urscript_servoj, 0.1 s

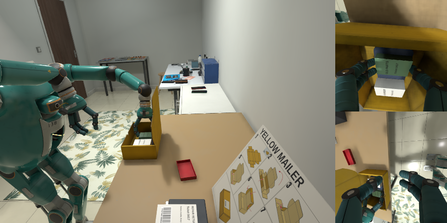R joints 127 78 -99 135 89 -70 -97, 412 -183 1005, 31 0 -95, -95 -1 -31, 36, tips 0 -27 145, 12 26 146, -12 26 147. L joints 95 38 -81 64 106 -67 -138, 584 50 840, -4 -32 -95, 100 1 -4, 69, tips 0 47 146, 12 -39 147, -12 -39 146. Torso joints 450. Base. Camera 800 -854 1357, -9 91 -39, 100 7 -7
servoj([2.2212, 1.3670, -1.7280, 2.3537, 1.5597, -1.2296, -1.7008]) # right
rq_move(183) # right
set_thumb([0.000, -0.027, 0.145]) # right
set_index([0.012, 0.026, 0.146]) # right
set_middle([-0.012, 0.026, 0.147]) # right
servoj([1.6508, 0.6683, -1.4172, 1.1208, 1.8496, -1.1619, -2.4089]) # left
rq_move(115) # left
set_thumb([0.000, 0.047, 0.146]) # left
set_index([0.012, -0.039, 0.147]) # left
set_middle([-0.012, -0.039, 0.146]) # left
set_torso([0.450])
set_base([0.000, 0.000, 0.0000])

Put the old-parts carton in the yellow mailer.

servoj([2.2210, 1.3667, -1.7280, 2.3524, 1.5598, -1.2294, -1.7017]) # right
set_middle([-0.012, 0.026, 0.146]) # right
servoj([1.6494, 0.6680, -1.4183, 1.1224, 1.8467, -1.1597, -2.4070]) # left
rq_move(113) # left
set_thumb([0.000, 0.048, 0.146]) # left
set_index([0.012, -0.041, 0.147]) # left
set_middle([-0.012, -0.041, 0.146]) # left
set_base([0.000, 0.000, -0.0001])
